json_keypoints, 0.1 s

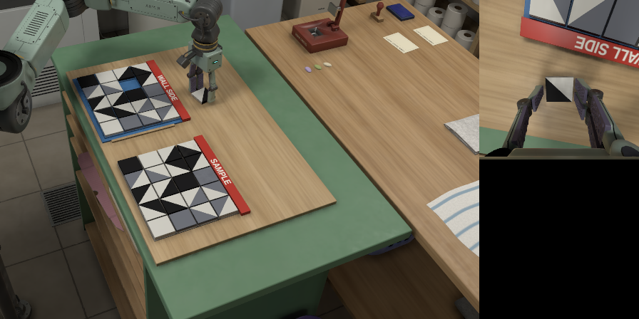R 750 44 37, 0 0 -100, -24 97 0, 55. Base. Camera 179 -1139 1081, 37 61 -70, 89 -45 8
{"arm": {"points": [750.0, 44.2, 157.0, 759.2, 7.1, 37.2, 741.3, 80.4, 36.8]}, "base": [0.0, 0.0, 0.000]}

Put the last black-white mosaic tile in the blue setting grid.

{"arm": {"points": [749.8, 44.2, 157.2, 757.8, 12.1, 37.3, 742.4, 75.3, 37.0]}}
